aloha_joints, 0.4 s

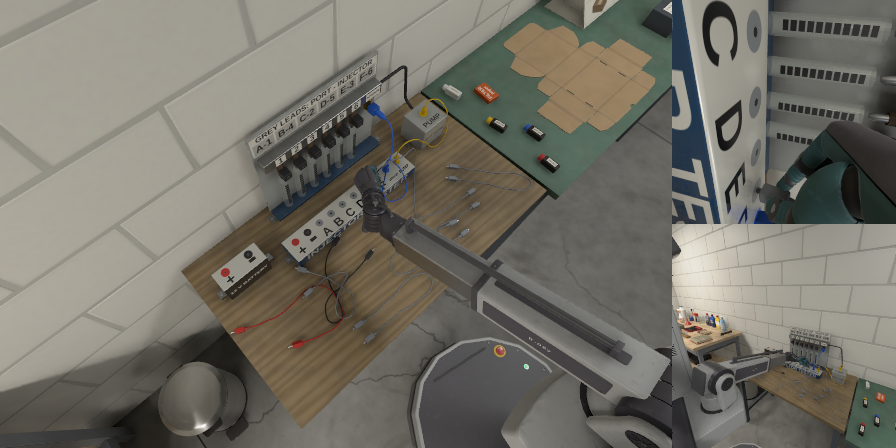R joints -15 71 213 -74 -42 28, 841 60 853, 28 -78 -57, 95 29 7, 0, tips 16 44 122, 15 66 123, 6 33 71, -8 29 64, -17 31 56. Torso joints 696. Base. Camera 305 491 1949, 38 -20 -90, -50 -87 -2
[-0.268, 1.238, 0.213, -1.300, -0.725, 0.482, 0.00, 0.016, 0.044, 0.122, 0.015, 0.066, 0.123, 0.006, 0.033, 0.071, -0.008, 0.029, 0.064, -0.017, 0.031, 0.056, 0.696, 0.000, 0.000, 0.000]

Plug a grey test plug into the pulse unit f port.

[-0.265, 1.226, 0.217, -1.302, -0.722, 0.490, 0.00, 0.021, 0.079, 0.099, 0.022, 0.029, 0.108, 0.007, 0.033, 0.069, -0.009, 0.029, 0.063, -0.016, 0.030, 0.057, 0.695, 0.000, 0.000, 0.000]
